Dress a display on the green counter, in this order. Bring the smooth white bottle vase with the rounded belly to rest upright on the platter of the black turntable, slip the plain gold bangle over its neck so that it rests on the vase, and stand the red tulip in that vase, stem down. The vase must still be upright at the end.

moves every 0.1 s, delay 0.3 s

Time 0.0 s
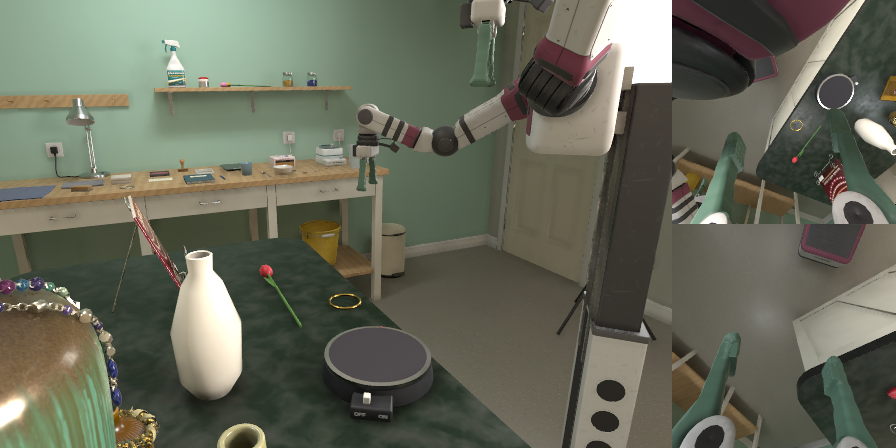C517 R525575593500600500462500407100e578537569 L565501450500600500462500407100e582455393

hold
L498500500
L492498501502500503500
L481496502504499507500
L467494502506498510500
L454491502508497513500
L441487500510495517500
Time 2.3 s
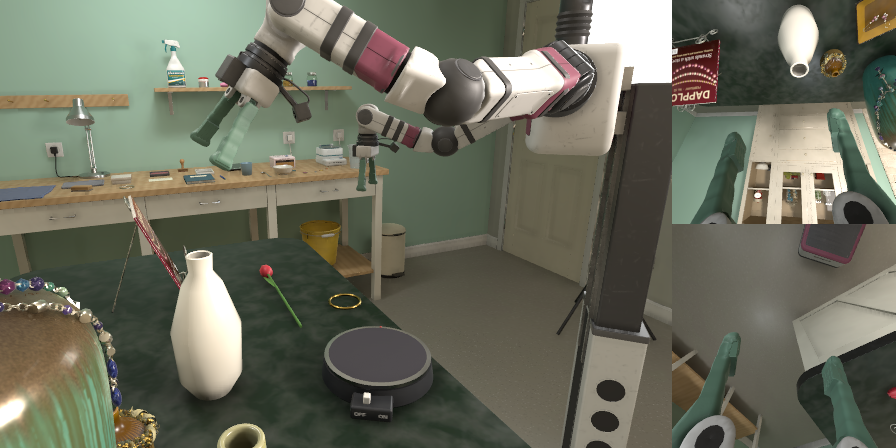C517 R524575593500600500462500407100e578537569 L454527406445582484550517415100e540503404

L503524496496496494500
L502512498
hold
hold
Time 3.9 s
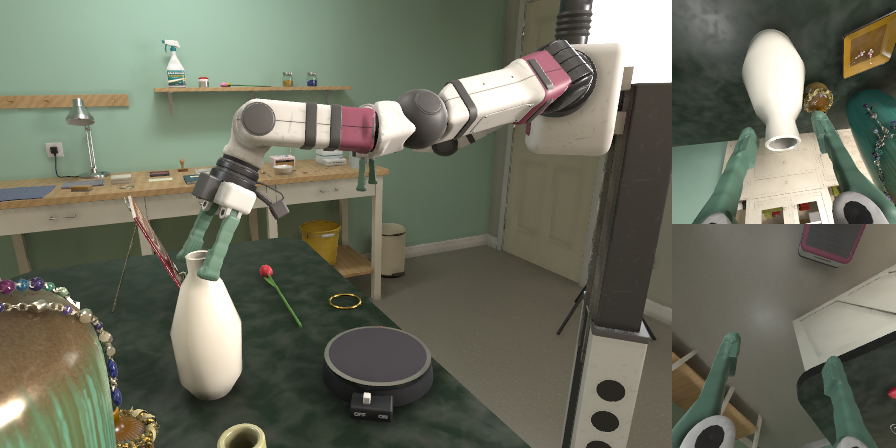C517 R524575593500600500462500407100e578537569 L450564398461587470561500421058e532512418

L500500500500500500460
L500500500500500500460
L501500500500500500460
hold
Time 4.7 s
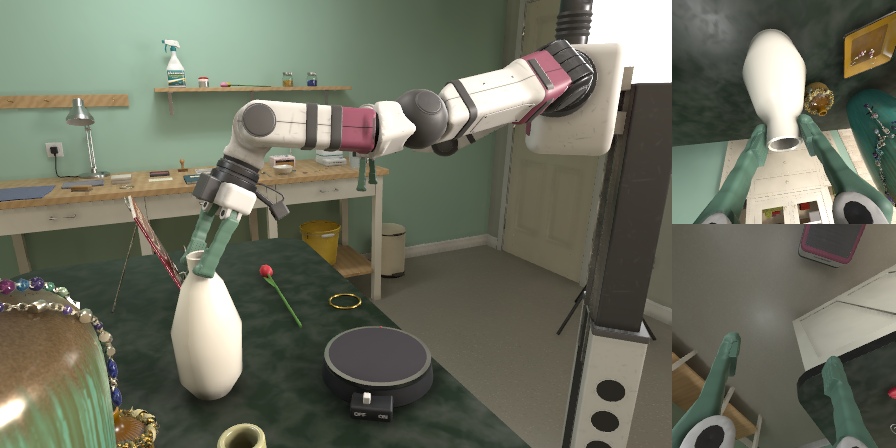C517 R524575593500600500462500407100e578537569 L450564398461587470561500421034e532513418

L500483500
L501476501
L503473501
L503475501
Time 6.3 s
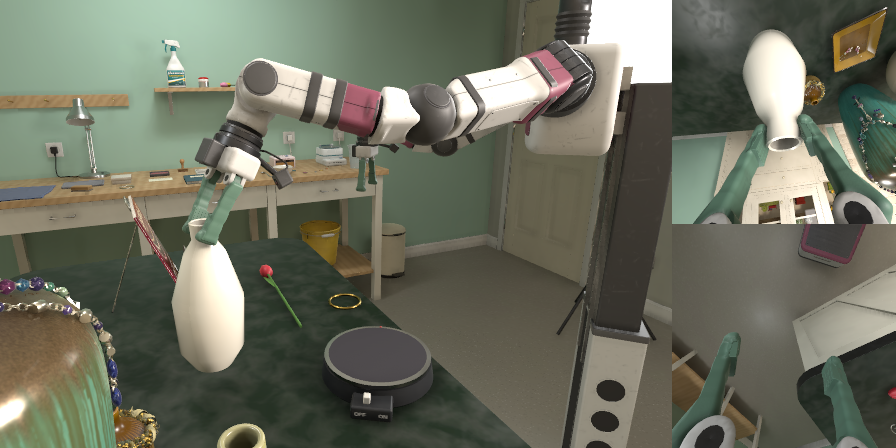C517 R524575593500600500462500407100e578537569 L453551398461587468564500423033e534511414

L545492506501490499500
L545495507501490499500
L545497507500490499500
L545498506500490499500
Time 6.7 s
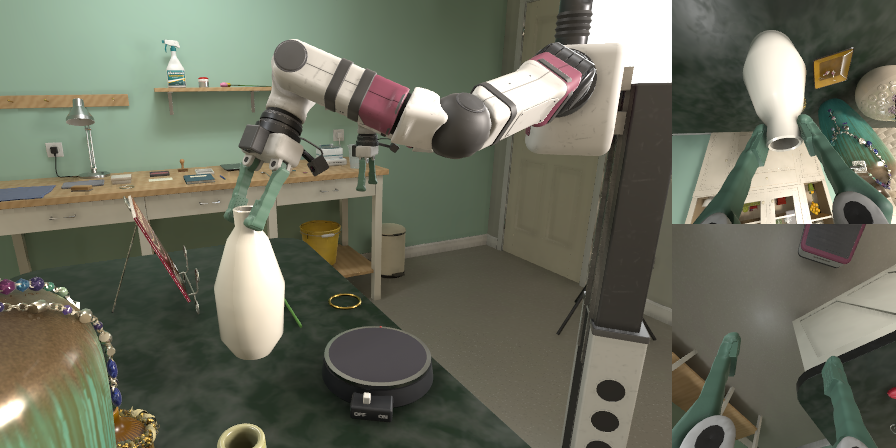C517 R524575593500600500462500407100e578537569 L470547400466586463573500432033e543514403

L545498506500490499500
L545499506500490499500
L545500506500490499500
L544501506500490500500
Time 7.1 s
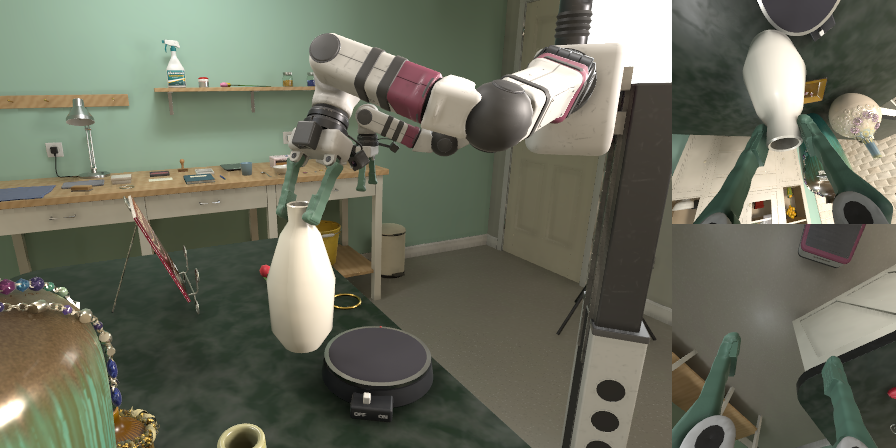C517 R524575593500600500462500407100e578537569 L491546403472586458583500445033e554509391

L540505506500490500500
L534510505500491499500
L524511503500494499500
L512510502
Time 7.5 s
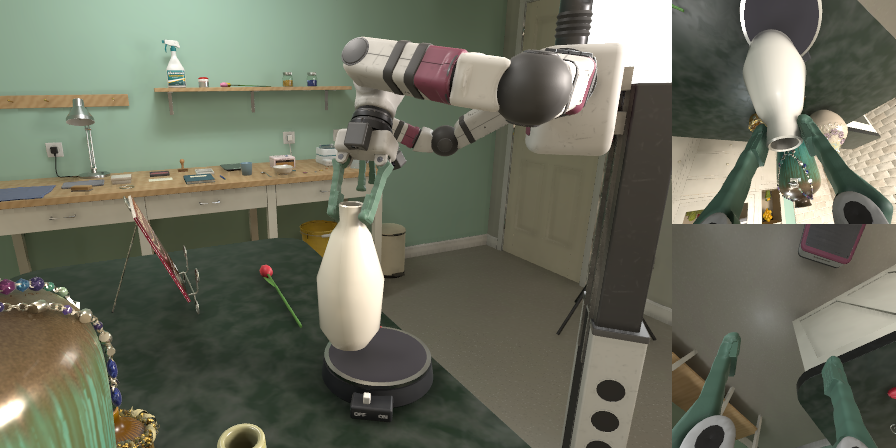C517 R524575593500600500462500407100e578537569 L510548406478586455590501457033e561501386

L505507501
L502504501
L501503501500500500526
hold
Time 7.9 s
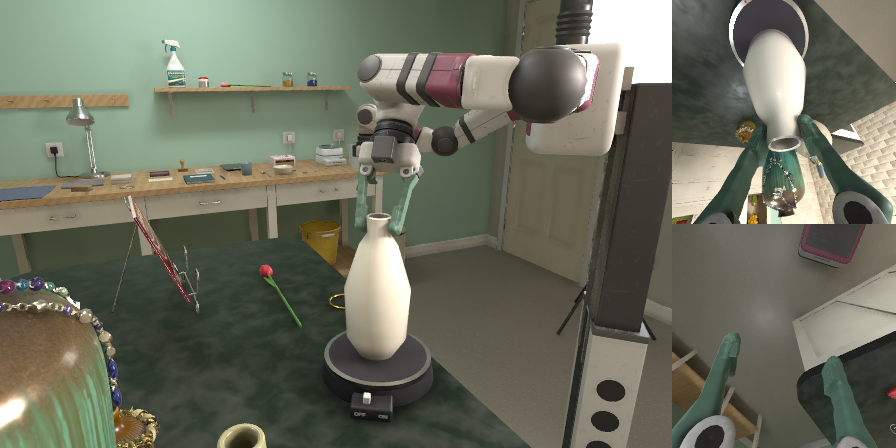C517 R524575593500600500462500407100e578537569 L516553406481586453592500462033e563501385

hold
hold
hold
hold
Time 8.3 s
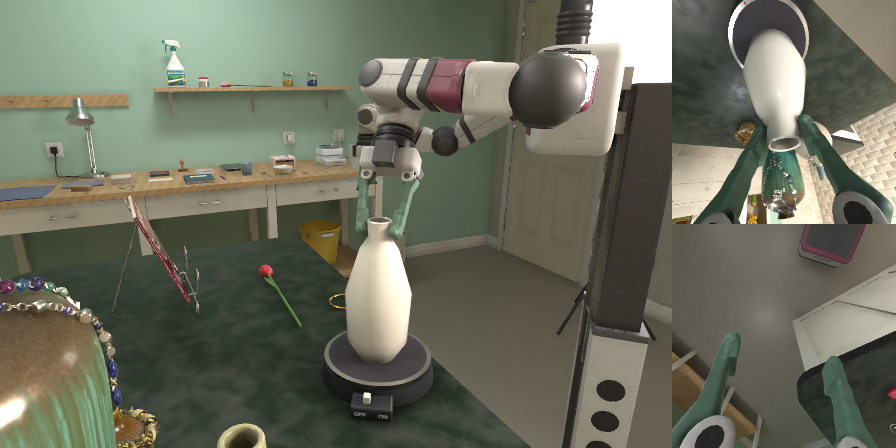C517 R525575593500600500462500407100e578537569 L517554407481586453592500462033e563503385

hold
hold
hold
hold
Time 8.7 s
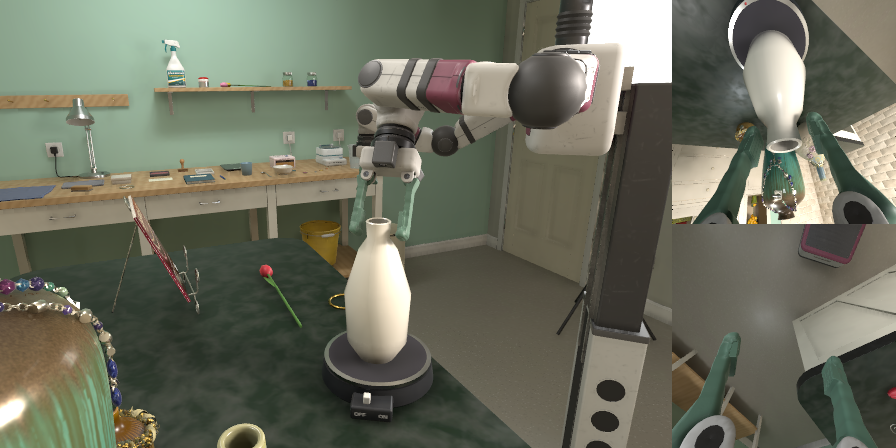C517 R524575593500600500462500407100e578537569 L516554407481586453592500462060e563503385

L500490509504499501500
L499483520507498502500
L497494528511496502500
L496511533516495503460
L495521534517494503460
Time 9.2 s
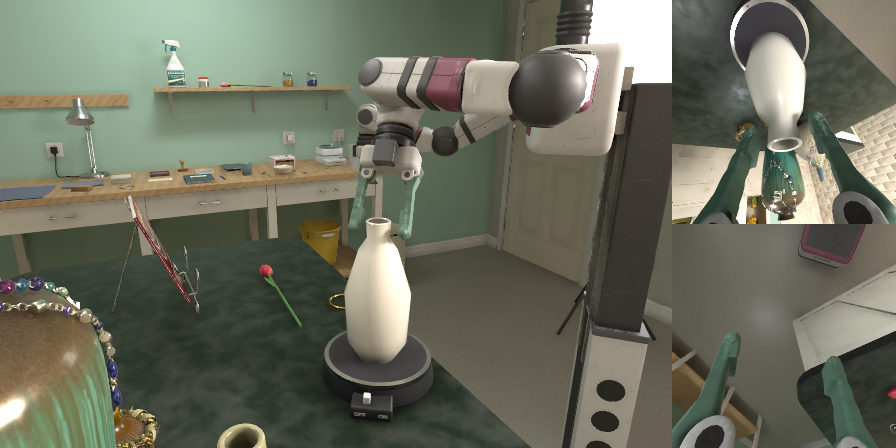C517 R524575593500600500462500407100e578537569 L516551409480588457593503463060e562501386

L494525534517494503460
L494527534518494502500
L496527535517493502460
L497526537516491501460
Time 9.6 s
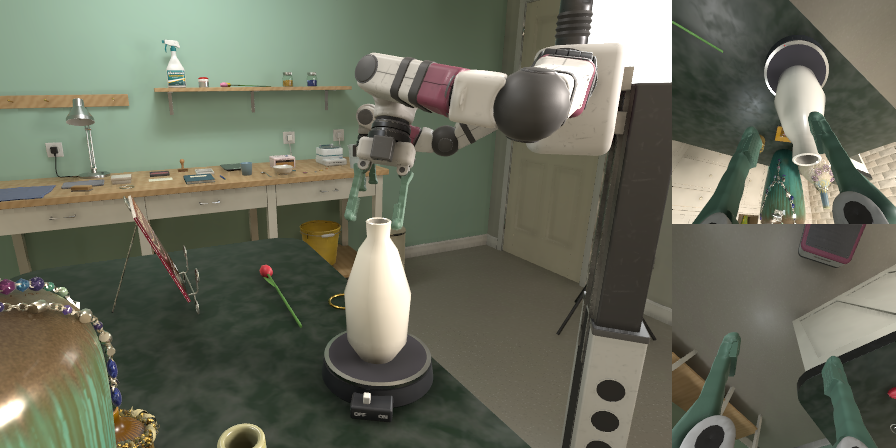C517 R525575593500600500462500407100e578537569 L515555422480594473595512471060e560509388

L496524539516491501461
L494525541514489499500
L493526542512487497500
L491525542510486496500
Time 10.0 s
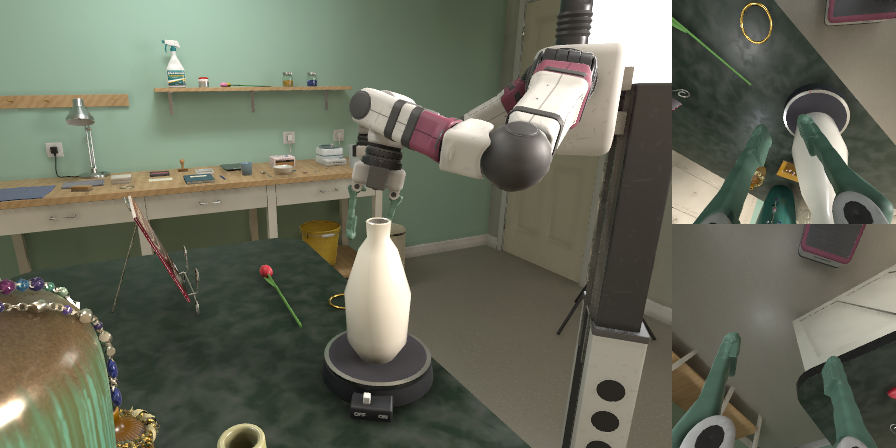C517 R525575593500600500462500407100e578537569 L513568440479598498597521489026e559529396

L489525542508486494500
L489526541509486494500
L490528537509487495500
L492530527507491496500
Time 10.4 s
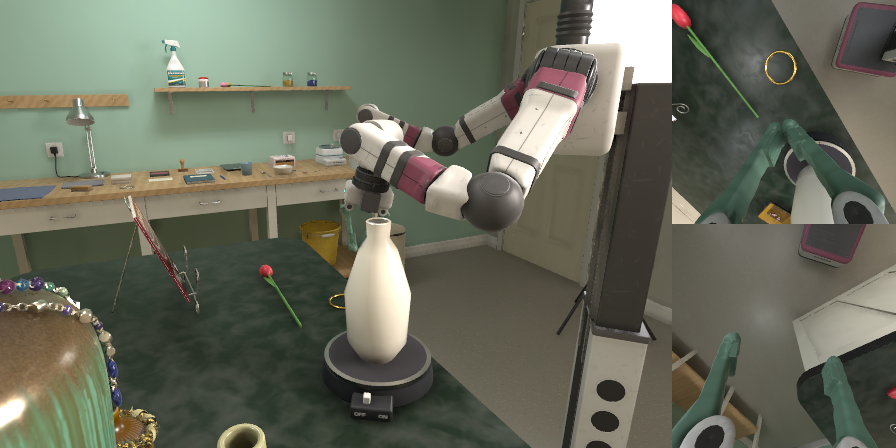C517 R525575593500600500462500407100e578537569 L510578456482598510598517509000e557543408

L495529517505495498500
L498522507
L500513501
L501505499
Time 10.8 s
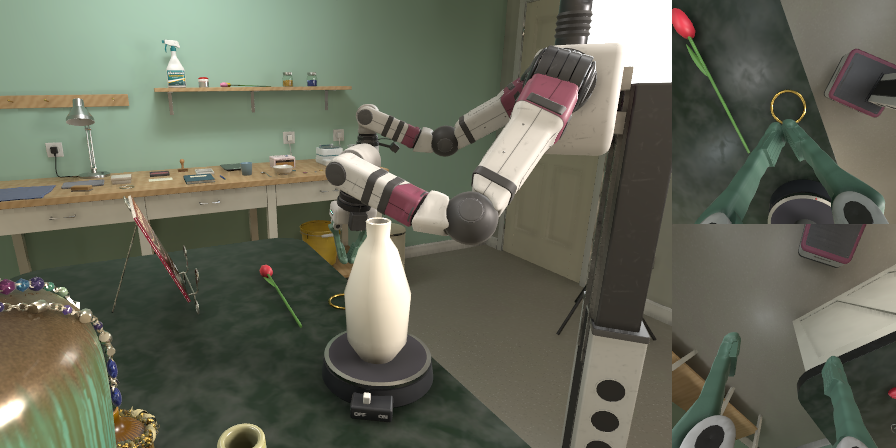C517 R525575593500600500462500407100e578537569 L505593473489597520596505529000e556555426

hold
L500500500500499500500
hold
hold
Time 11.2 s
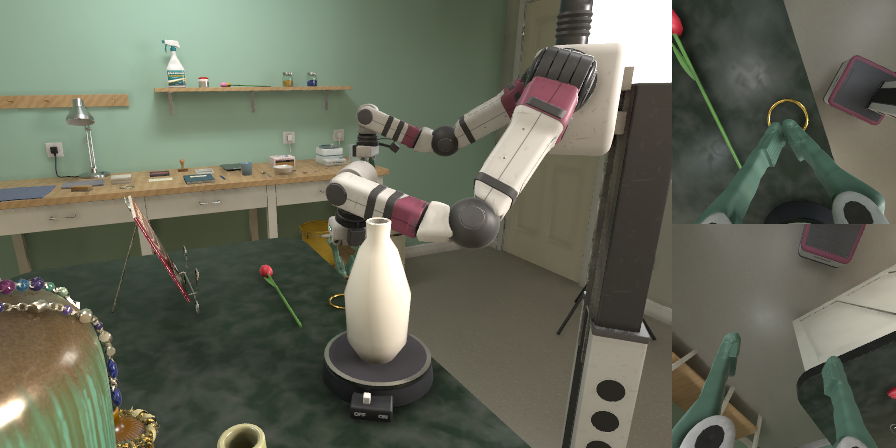C517 R524575593500600500462500407100e578537569 L505598474489597521595505530000e558556427

L499512501
L499525502
L499531502
L499530502
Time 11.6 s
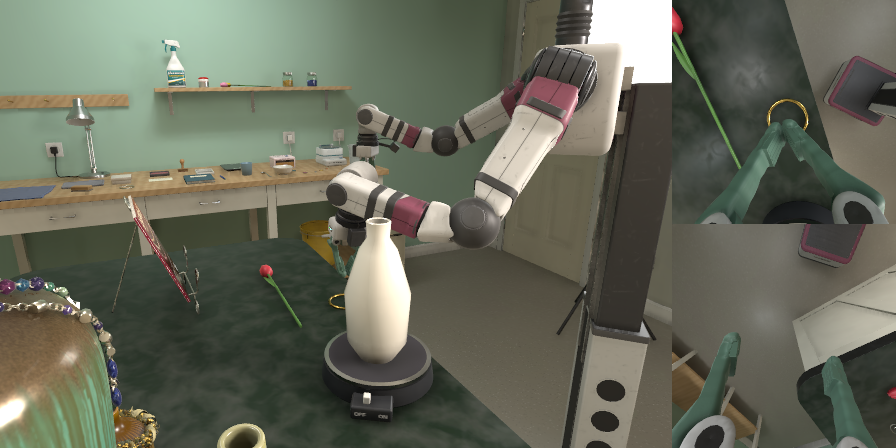C517 R524575593500600500462500407100e578537569 L505599474488597521595505531000e558556428

L499522502
L500513501501500501500
L501506501504498502500
L503501501506495503500
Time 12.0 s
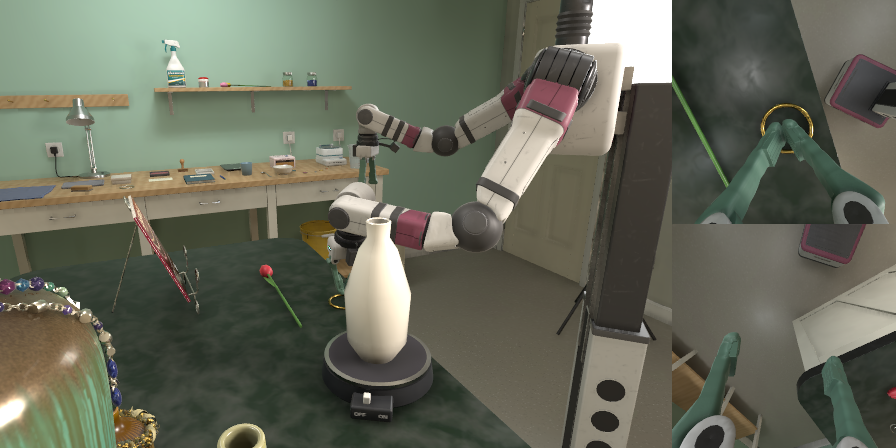C517 R525575593500600500462500407100e578537569 L504610475489597521595504531000e560559431

L506499502507494503500
L510499504506496503500
L514499506503498502500
L517500508501499500500
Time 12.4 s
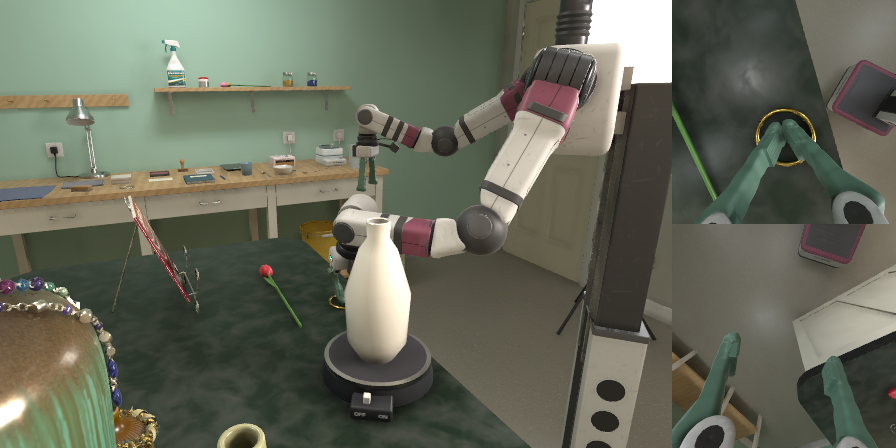C517 R524575593500600500462500407100e578537569 L505614476485595526593505535000e565561429

L519501508
L519500508
L516501507
L511500504
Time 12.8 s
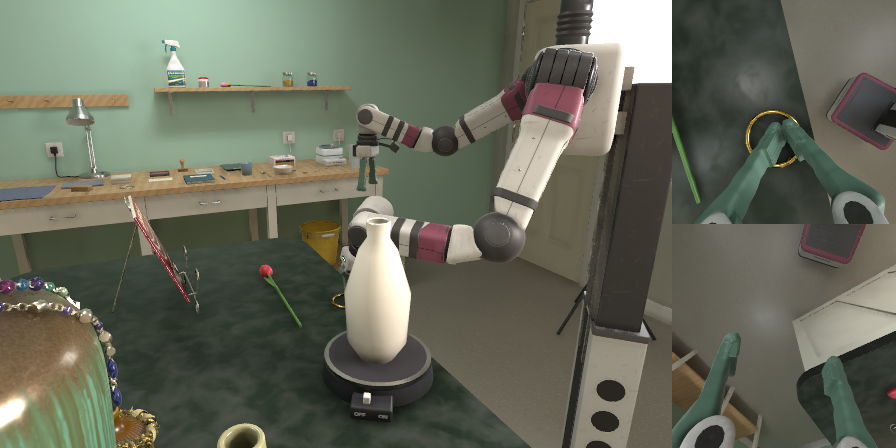C517 R525575593500600500462500407100e578537569 L511614478482594529592505539000e572564429

L508500502
L505500503
L503500502
hold
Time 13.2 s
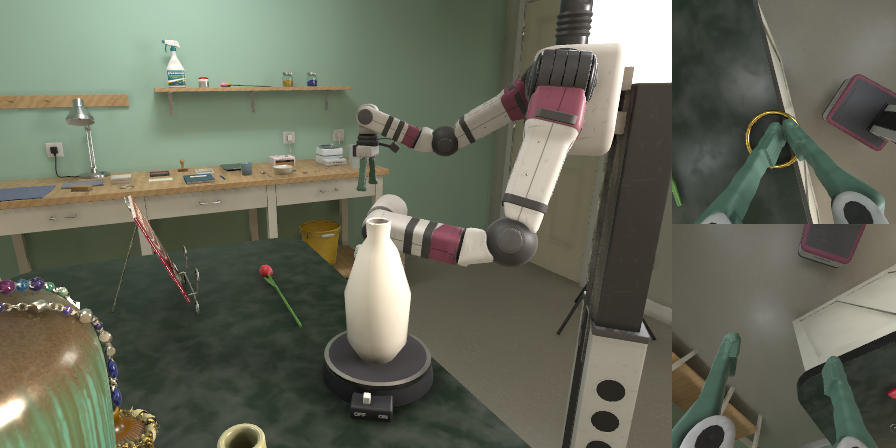C517 R525575593500600500462500407100e578537569 L517614481482594529592505539000e576566430

hold
hold
hold
L499493499500500500515
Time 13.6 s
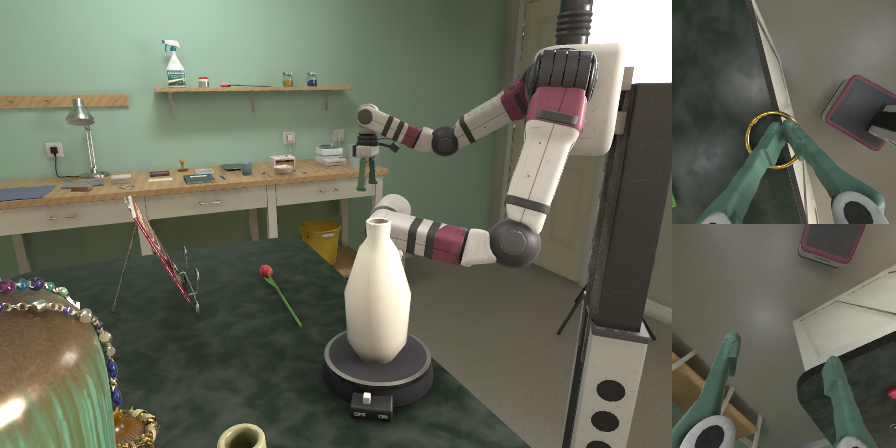C517 R525575593500600500462500407100e578537569 L519614481482594529592505539000e577566430

L500487499
L509490500
L518498500500500500520
L515501500
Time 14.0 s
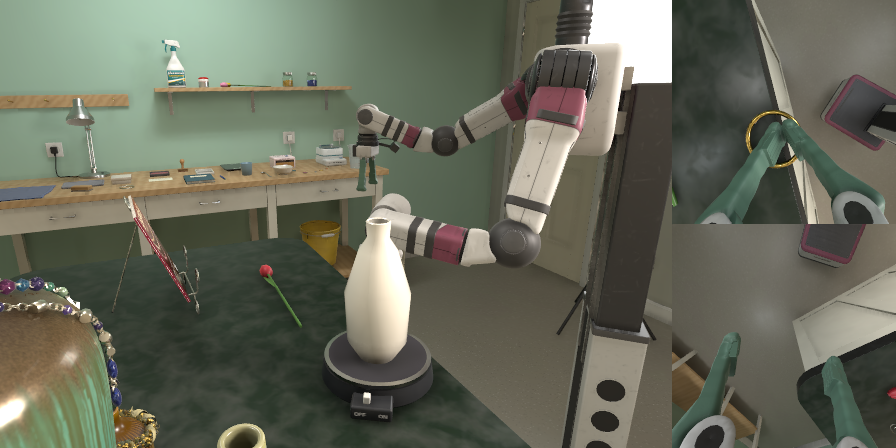C517 R525575593500600500462500407100e578537569 L518613481482594529592505539000e576566430

hold
hold
hold
hold
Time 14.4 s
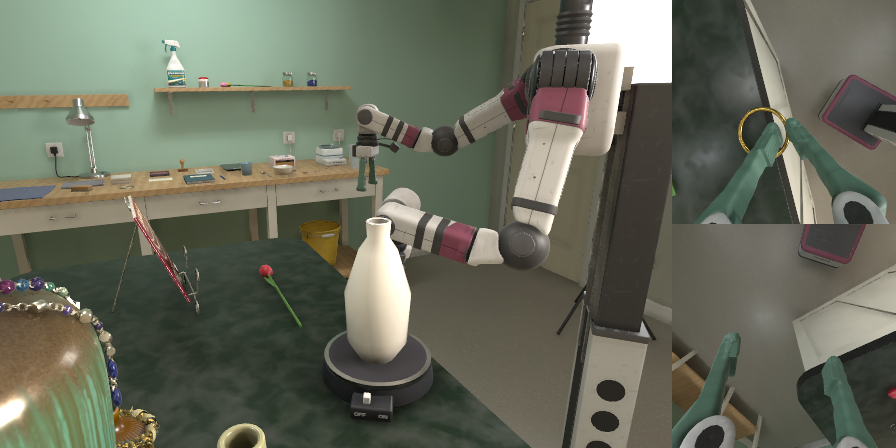C517 R525575593500600500462500407100e578537569 L524610481482594529592505539015e581566428

L500501500
L500506500
L501510500
L502507500
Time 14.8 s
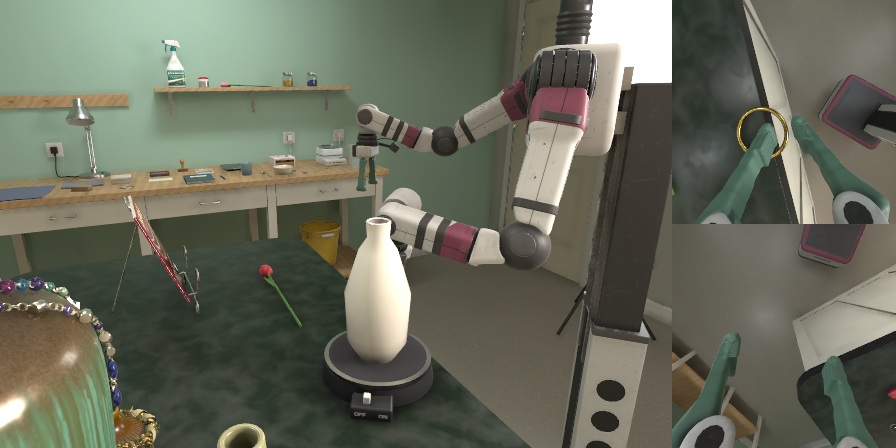C517 R524575593500600500462500407100e578537569 L523611481482594529592505539020e580566428

L503503500
L502502500
L501503500
L500506501
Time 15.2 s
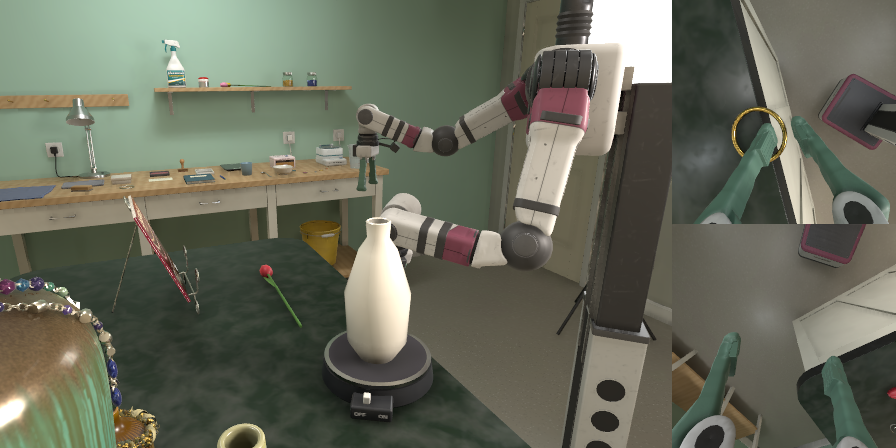C517 R525575593500600500462500407100e578537569 L524614481482594529592505539020e582567429

L500509503
L500511504
L500511505
L500507503
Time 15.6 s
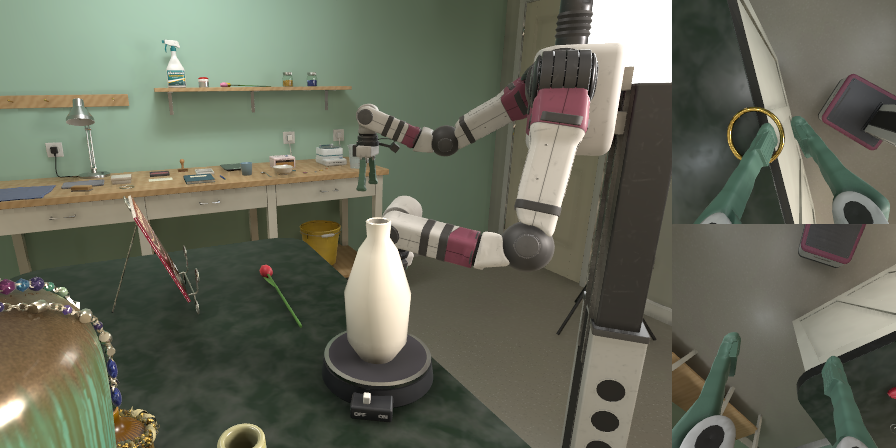C517 R525575593500600500462500407100e578537569 L524616481482594529592505539020e583568430

hold
hold
L500499500500500500480
hold
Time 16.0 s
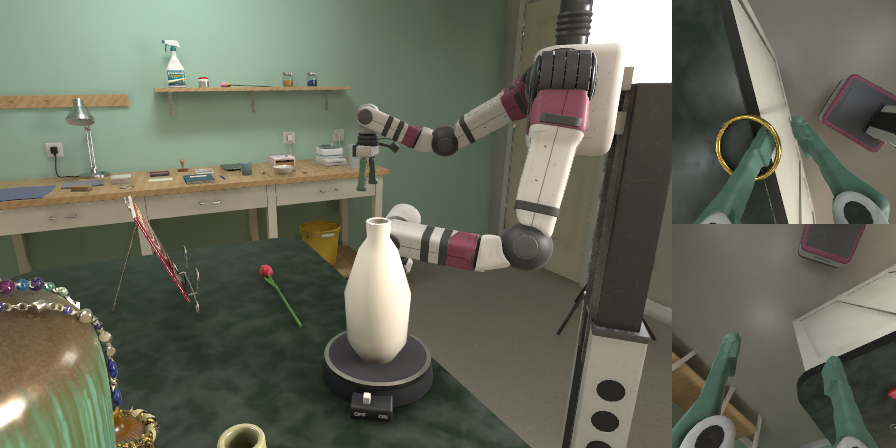C517 R525575593500600500462500407100e578537569 L524620483482594529592505539020e583568432

L500500500
hold
hold
hold
L500499500
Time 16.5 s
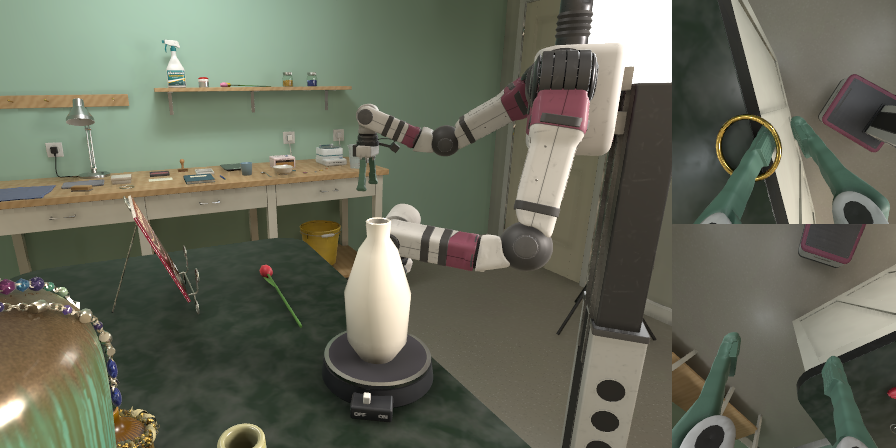C517 R525575593500600500462500407100e578537569 L524619483482594529592505539016e583568432

L500493500
L498486499
L494476498
L489468496
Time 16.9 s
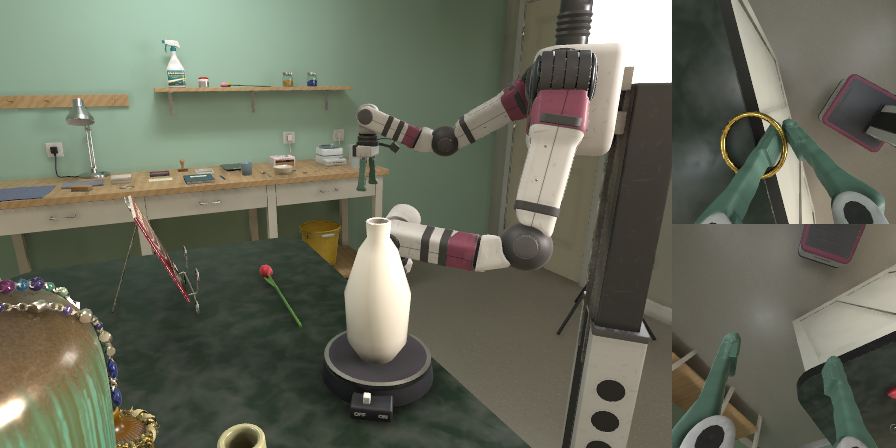C517 R525575593500600500462500407100e578537569 L524619483482594529592505539000e583568432

L481463492
L475462489
L475468489
L479476491
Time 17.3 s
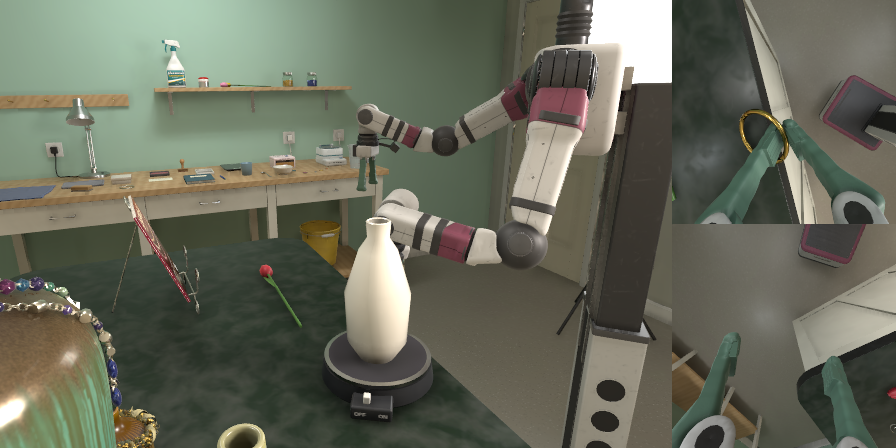C517 R525575593500600500462500407100e578537569 L522609482482594529592505539000e578566429

L488488495
L496496499
hold
hold
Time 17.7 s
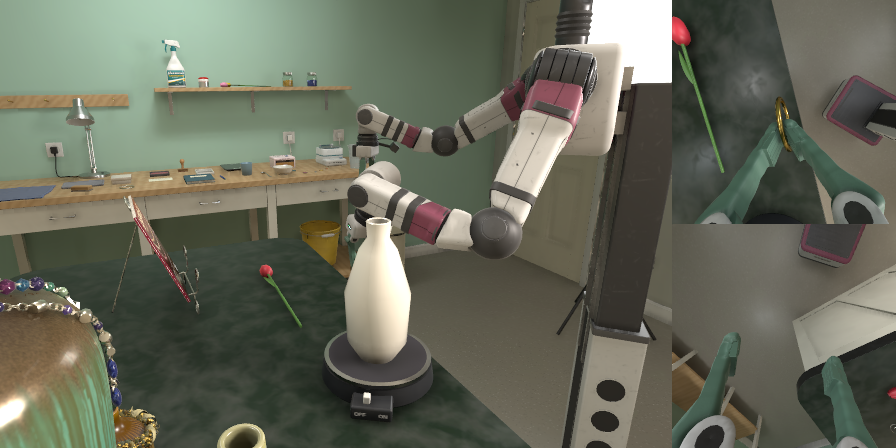C517 R524575593500600500462500407100e578537569 L510595477482594529592505539000e564558423

L496492487498498502500
L491483473495495504500
L488478463494494503500
L487476457494495502500
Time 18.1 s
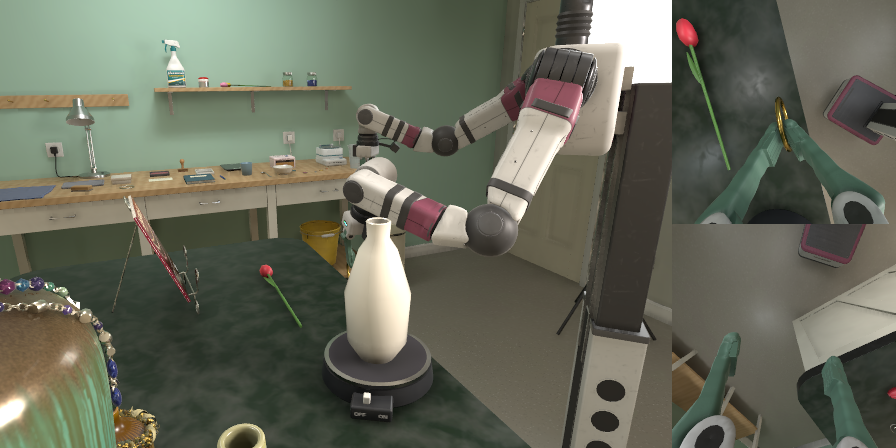C517 R525575593500600500462500407100e578537569 L510594477482594529592505539000e564558423

L487474455495496501500
L487474456495497500500
L485474457495498500500
L483474457495498499500
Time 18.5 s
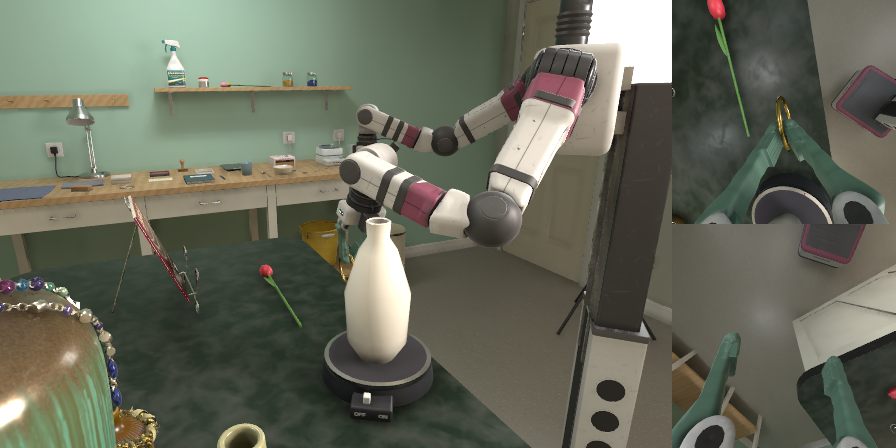C517 R524575593500600500462500407100e578537569 L505584459476595519588513545000e559544407

L481475457493497499500
L481476456491496500500
L482477455489496499500
L484477454487495499500
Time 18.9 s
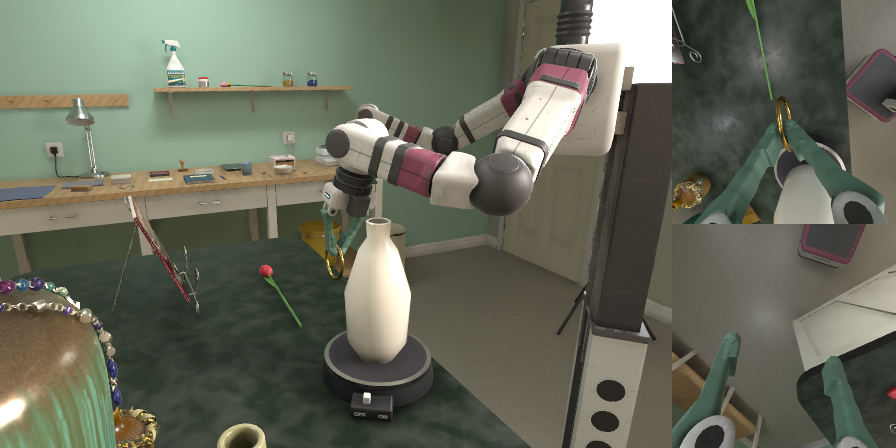C517 R525575593500600500462500407100e578537569 L499573442476596513587515547000e557532398

L487477453486494498500
L490477452486494497500
L495475452487493495500
L501474453487492494500
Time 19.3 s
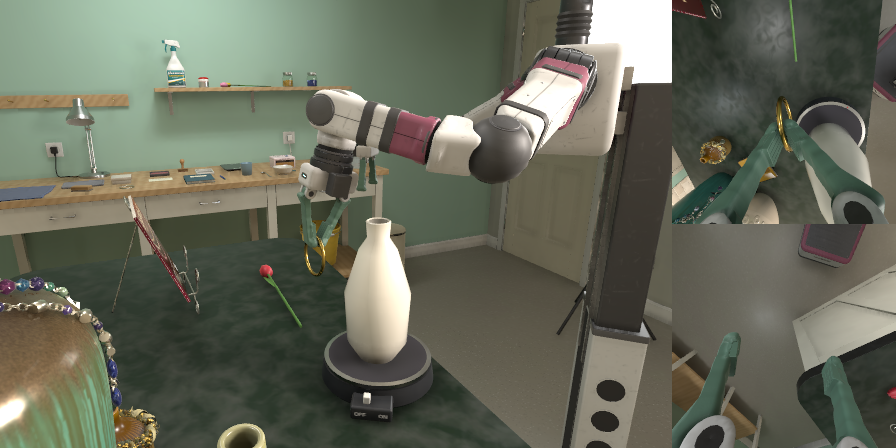C517 R524575593500600500462500407100e578537569 L490562420478597493584522550000e553518395

L511472457488491493500
L521472466490490492500
L532483490494493494500
L539496514497497497500
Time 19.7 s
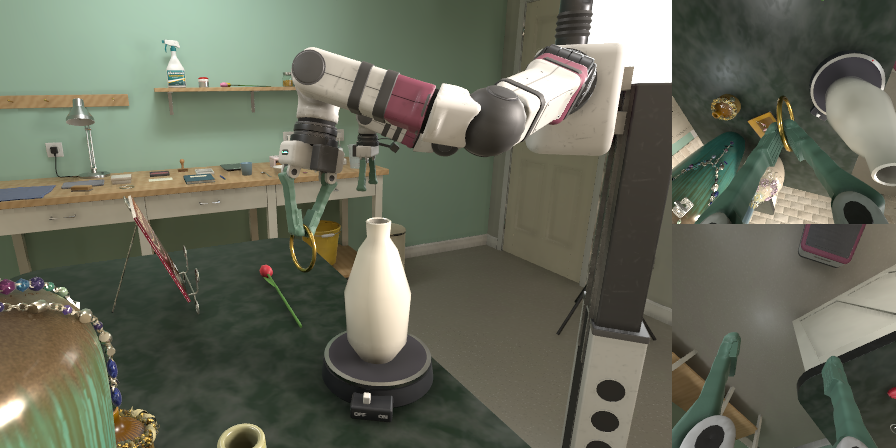C517 R524575593500600500462500407100e578537569 L489550399488596474580525555000e551509394

L537503523498499498500
L531504523
L526504521
L523504519
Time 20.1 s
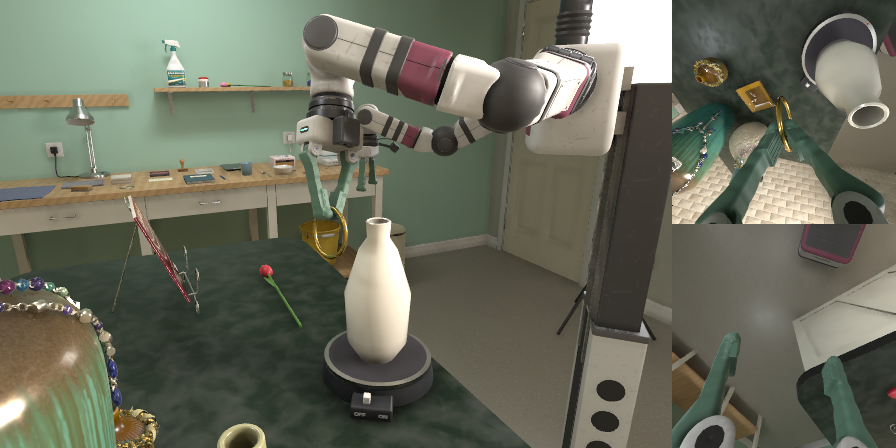C517 R524575593500600500462500407100e578537569 L502545397496593465577526559000e557503389

L523503518
L523502518
L521502516
L519503514
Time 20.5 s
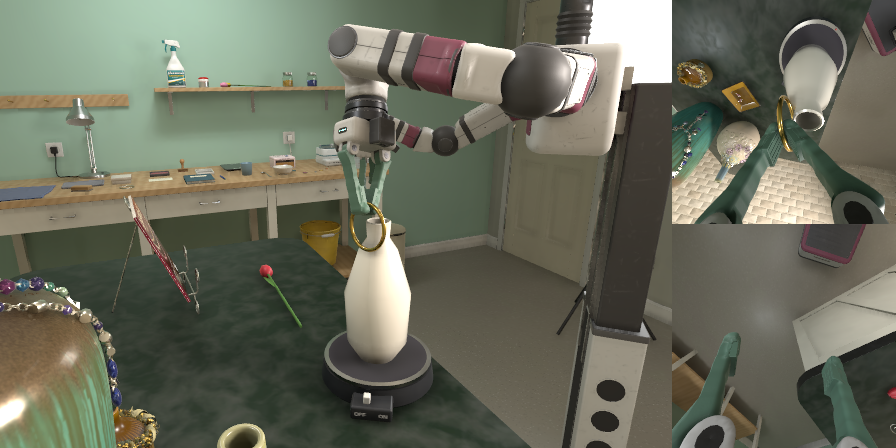C517 R524575593500600500462500407100e578537569 L513546406497593464577525559000e560499387

L514506512
L509510508
L505513504
L502515501
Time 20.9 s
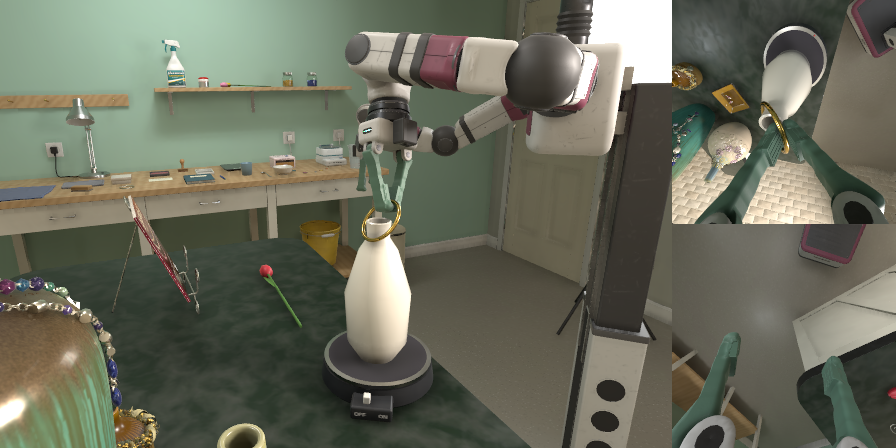C517 R525575593500600500462500407100e578537569 L521546411497593464577525559000e561498386

L501514500
L501510501500500500510
L501505502500500500507
L502502503
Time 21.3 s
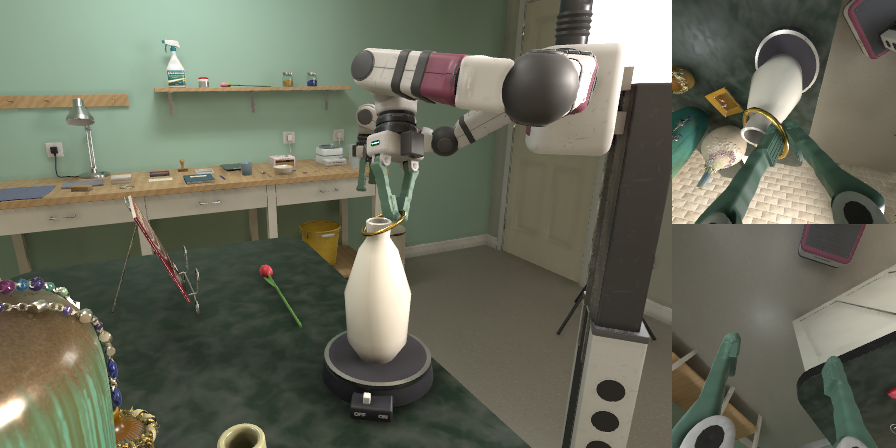C517 R524575593500600500462500407100e578537569 L524553413498594465577524559000e562504386

hold
hold
hold
hold
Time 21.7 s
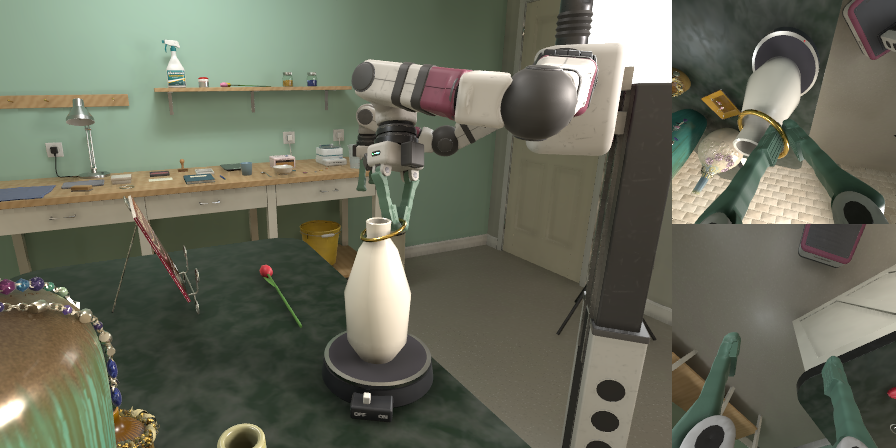C517 R525575593500600500462500407100e578537569 L524555414498594465577524559003e562506386

hold
hold
L496495511504502502500
L490492523508503505500
L480498530511504507500
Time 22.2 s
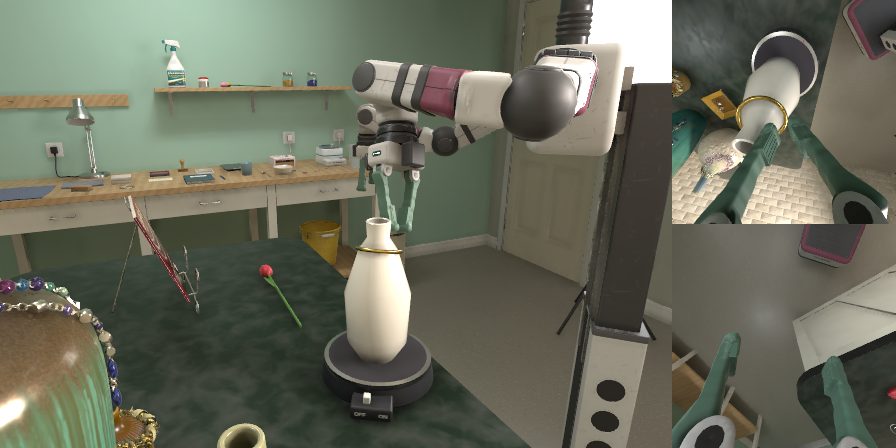C517 R525575593500600500462500407100e578537569 L524555414498594465577524559013e562506386

L471506533514506508531
L464510535515507508500
L462512537514507509500
L462512538513507510500
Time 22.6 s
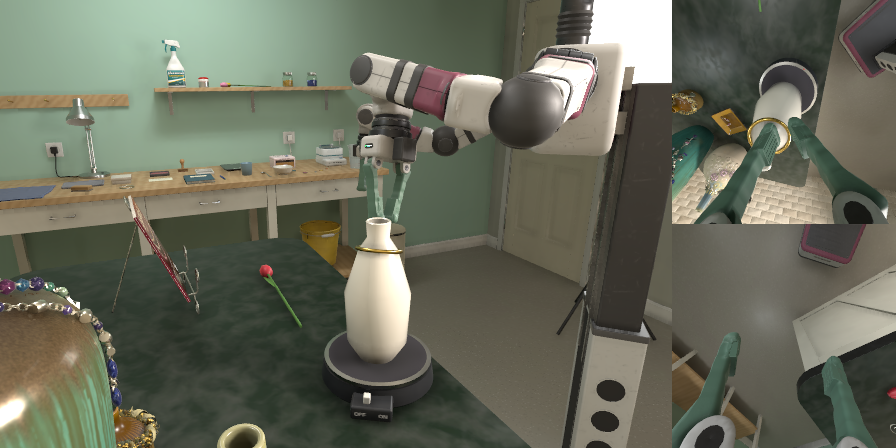C517 R525575593500600500462500407100e578537569 L516554426487597481579522558013e558512389

L463511539513508510500
L464510541512508509500
L466510542511507509500
L467509543509507509500
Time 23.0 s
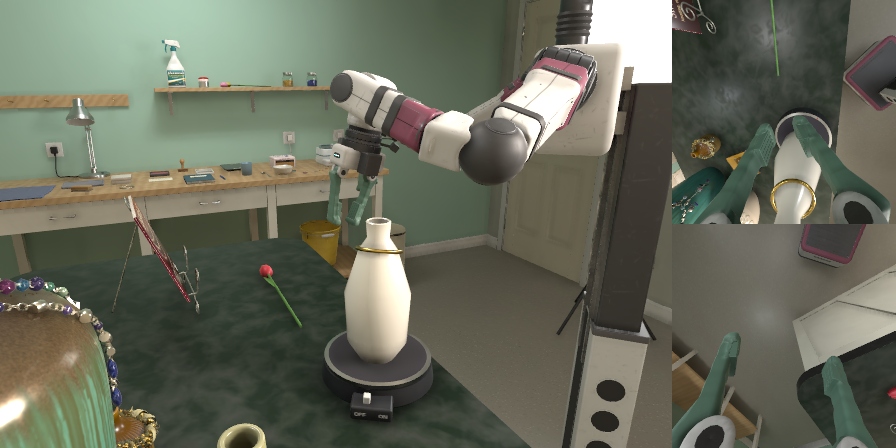C517 R524575593500600500462500407100e578537569 L499560443473596503582521553032e552525399

L468509543508507508500
L469508544507506507500
L471508545506506506500
L473508546505506504500
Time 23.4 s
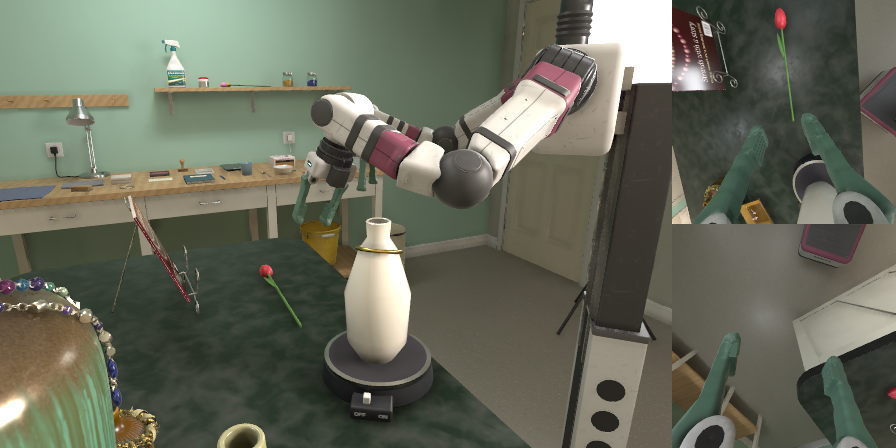C517 R525575593500600500462500407100e578537569 L487563459465592518585523548044e547534409

L473509546503505503500
L473510544502504501500
L475510543501504499500
L479509538501503500500
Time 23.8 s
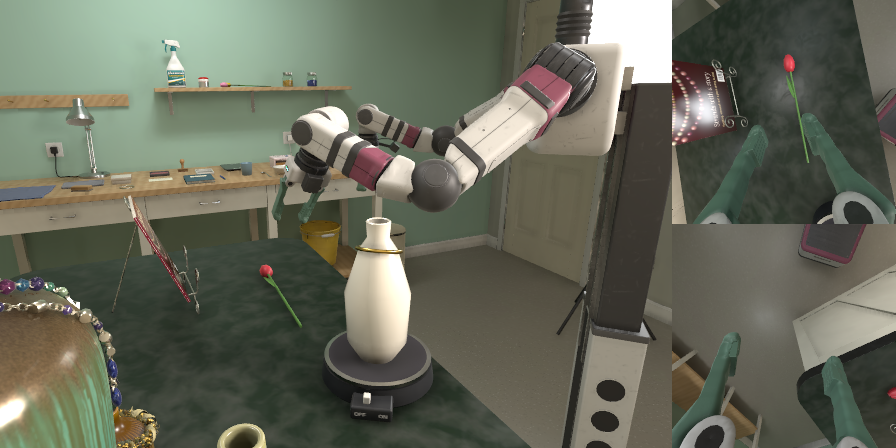C517 R525575593500600500462500407100e578537569 L472567482461587530587525542044e539540432

L483508530501502501500
L489505520
L494502510501501502500
L498501503
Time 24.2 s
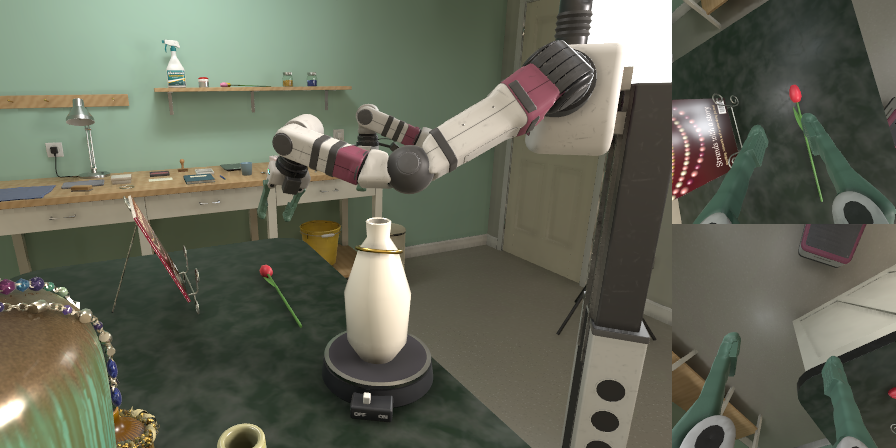C517 R524575593500600500462500407100e578537569 L463572499464587533590523537044e533535449

hold
hold
hold
L500501500
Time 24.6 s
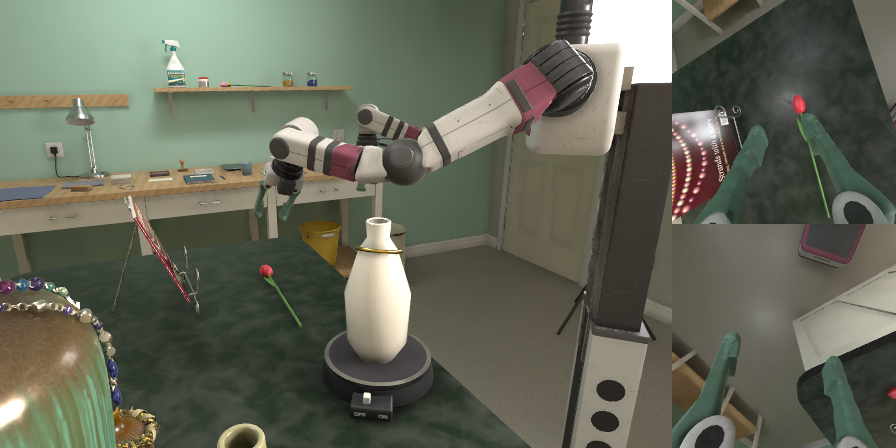C517 R525575593500600500462500407100e578537569 L461572501463586534590524537044e532534452

R501504501e500504500 L500504500e500503501
R501511500e500512500 L500511500e499510501
R500519500e500519500 L500519500e500518501
R499524500e500522499 L500524500e500522501
